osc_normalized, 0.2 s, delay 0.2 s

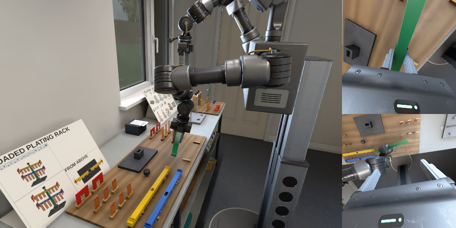R 455 -51 510, 0 0 -100, 0 -100 0, 110. L 457 47 117, 21 -6 -98, -97 -17 -20, 28. Base. Camera 195 1021 654, 28 -89 -36, -95 -30 1

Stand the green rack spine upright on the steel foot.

[0.000, 0.000, 0.000, 0.000, 0.000, 0.000, -1.00, 0.154, 0.094, 0.074, -0.154, -0.123, 0.132, 1.00, 0.000, 0.000, 0.000]
